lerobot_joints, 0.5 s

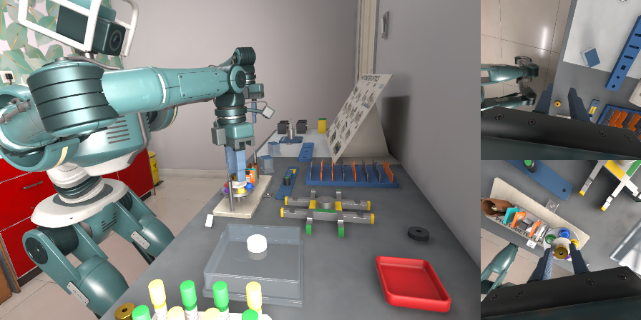R joints 101 25 -93 98 -80 91 -152, 441 -61 80, 0 0 -100, 71 -71 0, 32. L joints 124 68 -104 116 -71 101 -42, 372 303 147, -1 1 -100, 100 0 -1, 30. Torso joints 249. Base. Camera 643 -619 290, -31 91 -29, 95 30 -8
{"right_j1.pos": 101.3, "right_j2.pos": 25.1, "right_j3.pos": -92.6, "right_j4.pos": 98.2, "right_j5.pos": -79.5, "right_j6.pos": 90.6, "right_j7.pos": -152.0, "right_grip.pos": 29, "left_j1.pos": 123.6, "left_j2.pos": 67.9, "left_j3.pos": -103.6, "left_j4.pos": 116.1, "left_j5.pos": -70.9, "left_j6.pos": 100.9, "left_j7.pos": -41.6, "left_grip.pos": 27, "t1.pos": 249.1, "forward.pos": 0.0, "left.pos": 0.0, "turn_left.pos": 0.0}

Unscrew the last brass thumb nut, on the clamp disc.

{"right_j1.pos": 103.6, "right_j2.pos": 25.2, "right_j3.pos": -95.5, "right_j4.pos": 98.3, "right_j5.pos": -77.6, "right_j6.pos": 88.1, "right_j7.pos": -96.8, "right_grip.pos": 29, "left_j1.pos": 123.6, "left_j2.pos": 67.9, "left_j3.pos": -103.6, "left_j4.pos": 116.1, "left_j5.pos": -70.9, "left_j6.pos": 100.9, "left_j7.pos": -41.6, "left_grip.pos": 27, "t1.pos": 249.1, "forward.pos": -0.2, "left.pos": 0.0, "turn_left.pos": 0.0}
